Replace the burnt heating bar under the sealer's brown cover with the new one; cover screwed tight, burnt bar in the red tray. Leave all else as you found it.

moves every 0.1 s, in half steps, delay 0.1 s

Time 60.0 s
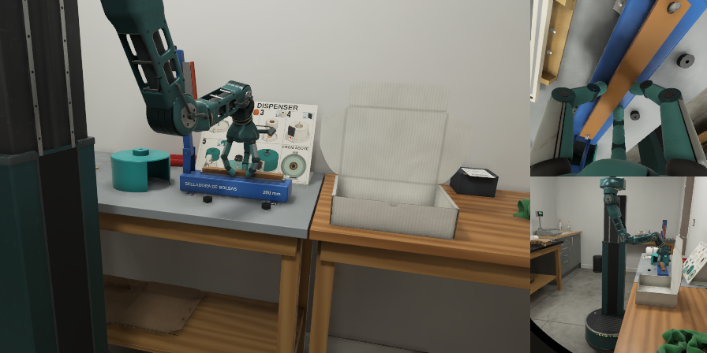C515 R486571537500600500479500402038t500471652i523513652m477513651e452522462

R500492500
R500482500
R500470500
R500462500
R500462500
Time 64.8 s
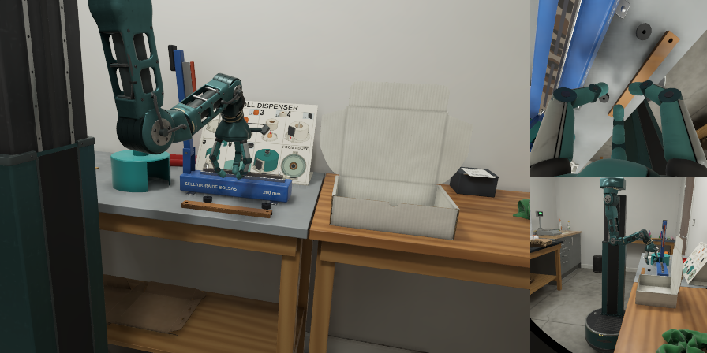C515 R481565515500600500479500402035t500474652i522513651m478513651e444527445

R521500598t500496501
R514524573m498501501
R509540543
R504544517
R503534503
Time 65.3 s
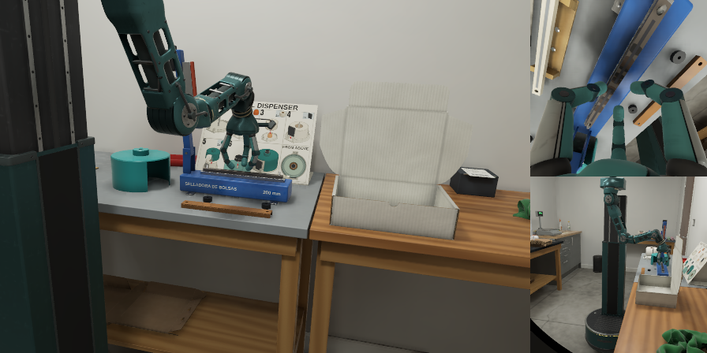C515 R485567537500600499479499402041t500471652i525514652m475515652e452521462

R500518498
R500506498
hold
hold
Rt500505500i496498500m505497500
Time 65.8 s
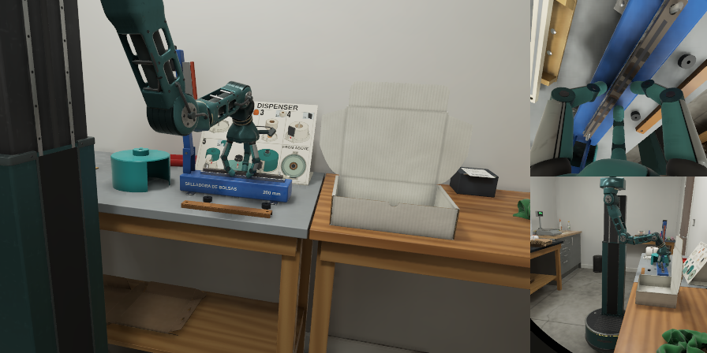C515 R486571537500600500479500402042t500471652i525514652m475515652e452522462

Rt500510500i491495500m509495500
Rt500506500i495497500m505497500
Rt500503499i495497498m505497498
Rt500504499i494497498m506497498
Rt500504499
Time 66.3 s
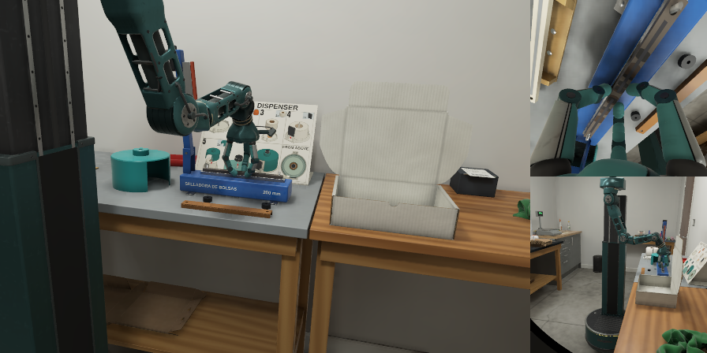C515 R486571537500600500479500402026t500478652i519511652m481511652e452522462

hold
Rt500504499
R500496502i497498499m503498499
R500488502
R502476501
R502468500
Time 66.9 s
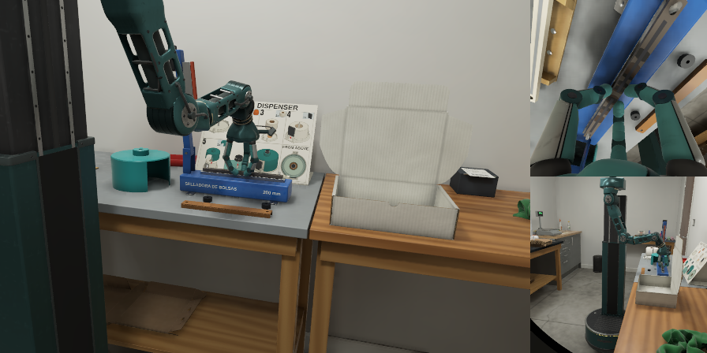C515 R486570537500600500479500402021t500480652i516509651m484509652e452522462

R500464498
R500464500
R500472500
hold
hold
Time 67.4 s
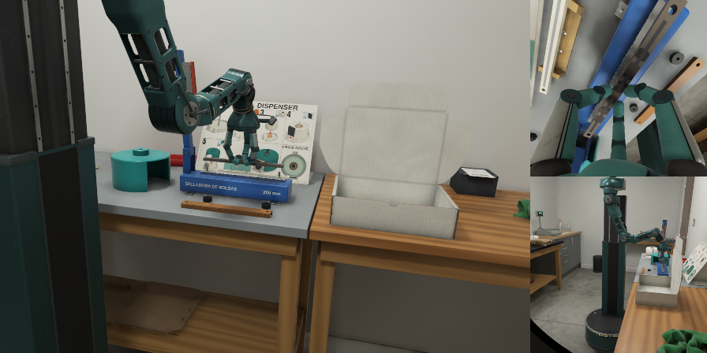C515 R486562537500600500479500402021t500480652i516509651m485509652e452521463

R500500500
hold
R496496493504500499500
R491488480512500497500
R482474455526500496500
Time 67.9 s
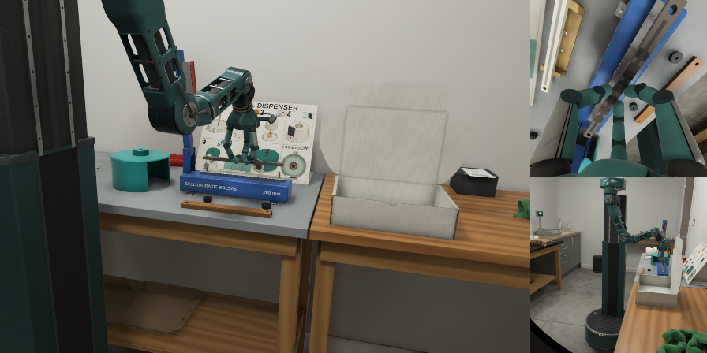C515 R485561536500600502479502402021t500480652i516509651m485509652e452521463

R471460427539500492500
R462450406549500490500t500505498i498497499m502497499
R460444399551500489500i498497499m502497499
R466450414545500491500i498497499m502497499
R475466440532500494500i498497499m502497499
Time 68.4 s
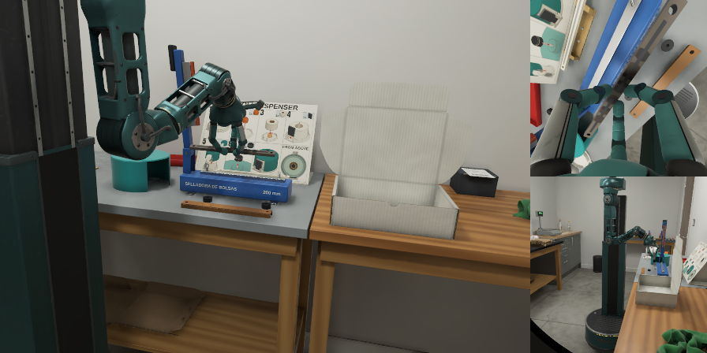C515 R477550517508592538481539410021t500480652i515509651m485509652e437529433

R486482470517500496500
R496494491508500498500
hold
hold
hold
